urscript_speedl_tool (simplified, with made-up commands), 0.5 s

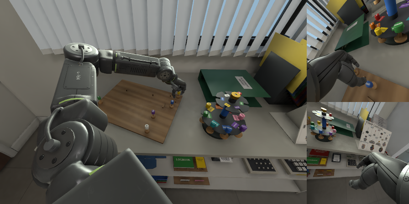R 476 351 -65, -22 96 15, 56 0 83, 26, tips 13 13 104, 13 66 106, 5 37 62, -8 34 56, -18 33 50. L 132 449 507, 0 100 0, -86 0 -50, 22, tips 13 -15 104, 12 -64 105, 6 -36 62, -8 -34 55, -18 -33 50. Base. Head 49 45. Camera 554, 0 70 71, 100 0 0

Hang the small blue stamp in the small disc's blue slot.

right: speedl(in_tool([0.000, 0.000, 0.000, 0.00, 0.00, 0.00]), a=5)
right: rq_move(175)
right: set_thumb([0.000, 0.000, 0.000])
right: set_index([0.000, 0.000, 0.000])
right: set_middle([0.000, 0.000, 0.000])
right: set_ring([0.000, 0.000, 0.000])
right: set_little([0.000, 0.000, 0.000])
left: speedl(in_tool([-0.013, 0.021, 0.020, 0.01, 0.00, -0.05]), a=5)
left: rq_move(183)
left: set_thumb([0.000, 0.000, 0.000])
left: set_index([0.000, 0.000, 0.000])
left: set_middle([0.000, 0.000, 0.000])
left: set_ring([0.000, 0.000, 0.000])
left: set_little([0.000, 0.000, 0.000])
set_base([0.000, 0.000, 0.000])
set_head([0.00, 0.00])
